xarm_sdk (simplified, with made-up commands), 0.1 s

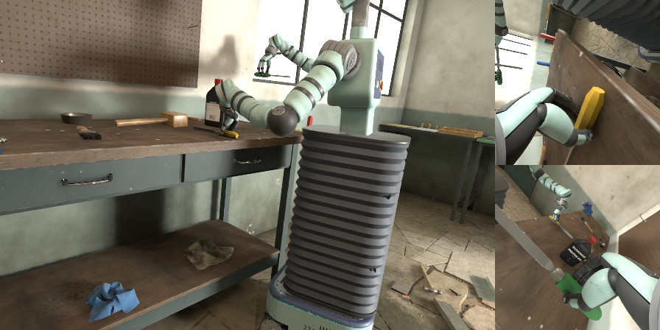R 542 -301 1158, 0 0 -100, 26 97 -1, 20, tips 12 22 104, 18 55 105, 3 55 105. L 445 230 898, 46 -6 -88, 15 99 0, 22, tips 13 -20 105, 18 -55 106, 3 -55 106. Base. Camera -225 1388 1085, 42 -88 -23, -89 -45 9
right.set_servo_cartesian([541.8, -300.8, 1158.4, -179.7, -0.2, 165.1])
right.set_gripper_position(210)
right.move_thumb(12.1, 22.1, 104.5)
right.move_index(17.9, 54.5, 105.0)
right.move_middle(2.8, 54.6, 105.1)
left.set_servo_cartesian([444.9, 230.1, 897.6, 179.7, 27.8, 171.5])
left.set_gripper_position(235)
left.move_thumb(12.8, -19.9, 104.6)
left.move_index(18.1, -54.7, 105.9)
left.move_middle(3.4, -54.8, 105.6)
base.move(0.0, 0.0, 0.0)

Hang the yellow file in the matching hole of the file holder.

right.set_servo_cartesian([541.7, -300.6, 1158.8, -179.7, -0.2, 165.1])
right.set_gripper_position(55)
right.move_thumb(14.4, 42.1, 98.4)
right.move_index(17.7, 44.2, 101.6)
right.move_middle(3.6, 46.9, 102.2)
left.set_servo_cartesian([444.9, 230.2, 897.5, 179.7, 27.8, 171.5])
left.set_gripper_position(77)
left.move_thumb(13.3, -28.3, 102.1)
left.move_index(17.6, -49.7, 103.8)
left.move_middle(3.4, -53.3, 104.1)
base.move(0.2, -0.1, 0.0)
